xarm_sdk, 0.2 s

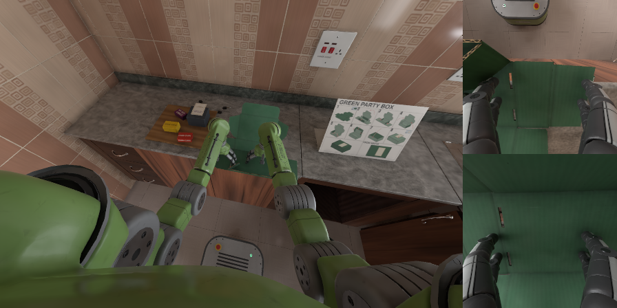R 572 -51 896, 0 0 -100, 0 100 0, 126, tips 18 -74 147, 18 74 146, -18 74 146, -18 -74 147. L 537 163 906, 0 0 -100, 1 100 0, 126, tips 18 74 146, 18 -73 147, -18 -74 147, -18 74 147. Base. Head 12 56. Camera 101 15 1640, 54 12 -83, 21 -98 0
right.set_servo_cartesian([571.8, -51.3, 895.6, -179.9, 0.3, 179.7])
right.set_gripper_position(850)
right.move_thumb(18.1, -74.0, 146.5)
right.move_index(18.4, 74.3, 146.1)
right.move_middle(-18.4, 74.2, 146.0)
right.move_ring(-18.4, -74.2, 146.6)
left.set_servo_cartesian([536.8, 162.8, 906.4, -179.8, -0.3, 179.4])
left.set_gripper_position(850)
left.move_thumb(18.5, 74.0, 146.5)
left.move_index(18.4, -73.3, 146.6)
left.move_middle(-18.4, -73.7, 147.1)
left.move_ring(-18.4, 73.9, 146.6)
base.move(0.0, 0.0, 0.0)
head.move(12.1, 56.1)

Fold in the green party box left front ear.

right.set_servo_cartesian([570.9, -51.4, 889.8, -180.0, 0.0, 179.7])
right.set_gripper_position(789)
right.move_thumb(17.7, -71.3, 147.3)
right.move_index(18.4, 71.3, 147.2)
right.move_middle(-18.4, 72.4, 147.6)
right.move_ring(-18.4, -72.2, 147.3)
left.set_servo_cartesian([556.2, 213.4, 909.3, -179.9, 0.2, 179.4])
left.move_index(18.4, -74.1, 146.7)
left.move_middle(-18.4, -73.6, 147.1)
left.move_ring(-18.4, 73.8, 146.6)
head.move(11.9, 56.1)
